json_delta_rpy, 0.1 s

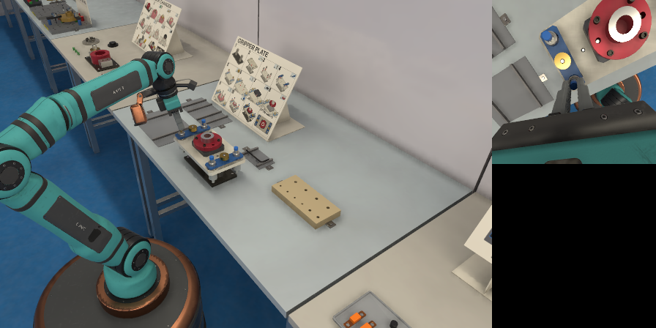R 333 169 991, 21 -1 -98, -5 -100 0, 13. Base. Camera 110 -1021 1700, 29 75 -59, 93 -37 -1

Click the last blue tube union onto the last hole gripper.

{"arm": {"position": {"x": 0.4, "y": -0.2, "z": -2.7}, "grip": 0.00}}
